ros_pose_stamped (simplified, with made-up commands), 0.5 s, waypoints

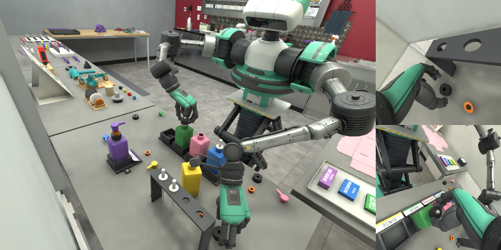R 432 -81 171, 0 -1 -100, -50 87 -1, 28, tips 15 24 124, 24 66 125, 6 67 125, -10 42 56, -22 41 51. L 607 276 44, 1 1 -100, -65 -76 -1, 57, tips 15 -11 124, 24 -83 126, 7 -83 125, -10 -41 66, -21 -40 59. Base. Camera 901 392 561, -61 -59 -53, -73 68 8
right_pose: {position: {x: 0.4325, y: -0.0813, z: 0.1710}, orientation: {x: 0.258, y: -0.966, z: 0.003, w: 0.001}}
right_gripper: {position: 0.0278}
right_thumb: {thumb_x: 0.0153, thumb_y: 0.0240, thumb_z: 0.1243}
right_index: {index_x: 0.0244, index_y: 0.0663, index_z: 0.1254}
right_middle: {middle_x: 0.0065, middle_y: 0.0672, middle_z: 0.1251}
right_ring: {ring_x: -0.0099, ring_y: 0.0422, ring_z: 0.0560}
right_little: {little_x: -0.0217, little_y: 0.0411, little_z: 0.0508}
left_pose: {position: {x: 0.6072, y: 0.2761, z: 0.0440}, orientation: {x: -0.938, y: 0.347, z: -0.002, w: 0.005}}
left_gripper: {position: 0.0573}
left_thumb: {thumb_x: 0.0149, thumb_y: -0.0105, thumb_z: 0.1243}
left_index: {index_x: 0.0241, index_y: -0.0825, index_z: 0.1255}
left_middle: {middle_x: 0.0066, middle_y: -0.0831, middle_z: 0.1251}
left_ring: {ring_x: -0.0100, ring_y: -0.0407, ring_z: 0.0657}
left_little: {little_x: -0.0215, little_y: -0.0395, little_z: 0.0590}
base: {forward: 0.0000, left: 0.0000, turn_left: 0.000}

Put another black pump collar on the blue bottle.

right_pose: {position: {x: 0.4319, y: -0.0814, z: 0.1594}, orientation: {x: 0.258, y: -0.966, z: 0.003, w: 0.001}}
right_gripper: {position: 0.0131}
right_thumb: {thumb_x: 0.0169, thumb_y: 0.0431, thumb_z: 0.1194}
right_index: {index_x: 0.0228, index_y: 0.0575, index_z: 0.1230}
right_middle: {middle_x: 0.0060, middle_y: 0.0570, middle_z: 0.1216}
right_ring: {ring_x: -0.0104, ring_y: 0.0417, ring_z: 0.0565}
right_little: {little_x: -0.0209, little_y: 0.0403, little_z: 0.0514}
left_pose: {position: {x: 0.6071, y: 0.2760, z: 0.0440}, orientation: {x: -0.938, y: 0.347, z: -0.002, w: 0.005}}
left_gripper: {position: 0.0579}
left_thumb: {thumb_x: 0.0150, thumb_y: -0.0109, thumb_z: 0.1243}
left_index: {index_x: 0.0241, index_y: -0.0827, index_z: 0.1255}
left_middle: {middle_x: 0.0065, middle_y: -0.0830, middle_z: 0.1250}
left_ring: {ring_x: -0.0101, ring_y: -0.0407, ring_z: 0.0648}
left_little: {little_x: -0.0212, little_y: -0.0394, little_z: 0.0590}
base: {forward: -0.0001, left: 0.0000, turn_left: 0.000}
